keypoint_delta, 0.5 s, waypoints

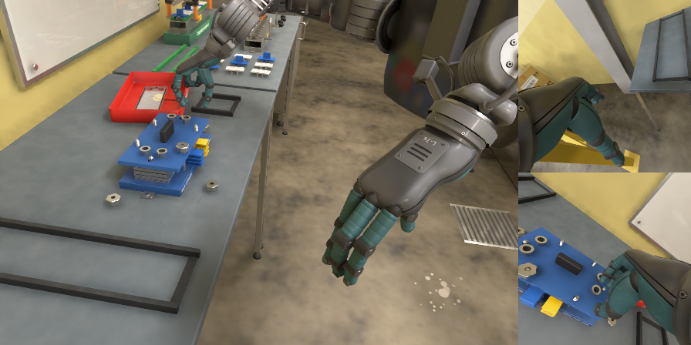R -137 403 894, 2 100 -1, -98 2 18, 38, tips 15 20 124, 23 73 125, 6 73 125, -10 40 65. L 146 304 324, 0 100 0, 85 0 53, 96, tips 15 12 123, 21 -106 124, 4 -106 125, -12 -107 122. Base. Camera 533, 3 56 83, 100 -5 0

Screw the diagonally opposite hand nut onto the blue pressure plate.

R508553594496501530502500467t500499500i501500500m500500500r500500500 L500500500500500500500501500 B500500500
